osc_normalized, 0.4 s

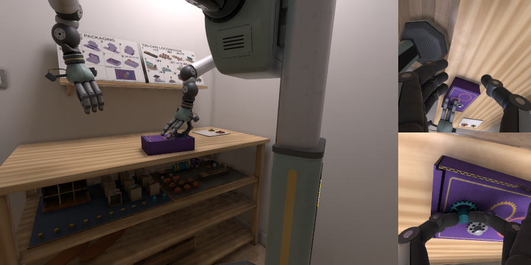R 437 -120 867, 23 4 -97, 14 99 7, 12, tips 0 -17 126, 23 100 131, 0 13 130, -23 97 133. L 538 266 1021, -4 -21 -98, 99 -14 -1, 53, tips 0 36 145, 23 -35 147, 0 -35 147, -23 -35 147. Base. Camera -178 624 1059, 55 -82 -18, -83 -56 1

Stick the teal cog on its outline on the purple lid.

[0.003, 0.000, 0.061, 0.000, 0.000, 0.000, 0.86, 0.000, 0.000, 0.000, 0.000, 0.016, -0.010, 0.000, 0.000, 0.000, 0.000, 0.000, 0.000, 0.002, 0.000, -0.001, 0.000, 0.000, 0.000, 0.15, 0.000, 0.000, 0.000, 0.000, 0.000, 0.000, 0.000, 0.000, 0.000, 0.000, 0.000, 0.000, 0.000, 0.000, 0.000]
